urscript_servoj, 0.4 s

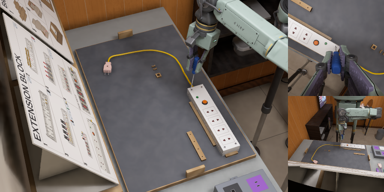R joints -70 110 63 133 69 95 -102, 566 0 167, 18 9 -98, 55 -84 2, 14. Torso joints 606. Base. Camera 972 861 1124, -17 -63 -76, -96 28 -2
servoj([-1.2232, 1.9212, 1.1033, 2.3286, 1.1979, 1.6651, -1.7731])
rq_move(226)
set_torso([0.606])
set_base([0.000, 0.000, 0.0000])

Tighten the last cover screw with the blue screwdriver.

servoj([-1.2246, 1.9170, 1.1383, 2.3742, 1.2580, 1.6359, -1.7894])
rq_move(244)
